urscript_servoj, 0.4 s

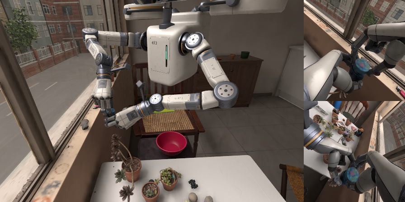R joints 100 35 -113 113 -116 42 -132, 432 -6 277, -1 0 -100, 72 69 -1, 35, tips 17 20 125, 24 70 126, 6 70 125, -10 43 56, -22 42 51. L joints 36 50 -75 116 -14 -28 141, 430 -3 236, 16 -87 -47, -98 -18 -1, 40, tips 16 -18 124, 24 -73 125, 6 -74 125, -10 -43 56, -22 -42 51. Torso joints 641. Camera 736 543 618, -65 -62 -45, -68 73 -3
servoj([1.7523, 0.6054, -1.9681, 1.9687, -2.0289, 0.7406, -2.2997]) # right
rq_move(162) # right
set_thumb([0.017, 0.020, 0.125]) # right
set_index([0.024, 0.070, 0.126]) # right
set_middle([0.006, 0.070, 0.125]) # right
set_ring([-0.010, 0.043, 0.056]) # right
set_little([-0.022, 0.042, 0.051]) # right
servoj([0.6340, 0.8673, -1.3156, 2.0267, -0.2396, -0.4956, 2.4550]) # left
rq_move(149) # left
set_thumb([0.016, -0.018, 0.124]) # left
set_index([0.024, -0.073, 0.125]) # left
set_middle([0.006, -0.074, 0.125]) # left
set_ring([-0.010, -0.043, 0.056]) # left
set_little([-0.022, -0.042, 0.051]) # left
set_torso([0.641])

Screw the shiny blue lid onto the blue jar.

servoj([1.7312, 0.6029, -1.9737, 1.9630, -2.0597, 0.7325, -2.2871]) # right
rq_move(204) # right
set_thumb([0.017, 0.041, 0.119]) # right
set_index([0.022, 0.059, 0.123]) # right
set_middle([0.006, 0.061, 0.122]) # right
set_little([-0.021, 0.041, 0.052]) # right
rq_move(187) # left
set_thumb([0.018, -0.043, 0.118]) # left
set_index([0.023, -0.060, 0.123]) # left
set_middle([0.007, -0.062, 0.121]) # left
set_ring([-0.010, -0.043, 0.055]) # left
set_little([-0.021, -0.042, 0.051]) # left
